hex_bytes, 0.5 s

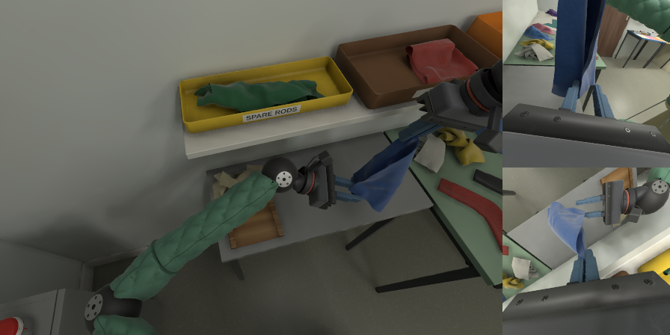R 306 378 304, -28 94 19, -96 -29 0, 2. L 252 558 265, 95 31 -9, -9 1 -100, 26. Base. Camera 748, -2 85 52, 100 3 0

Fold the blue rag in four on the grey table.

800800800800800800FFF7FE80481E7EE800803C2C800800800
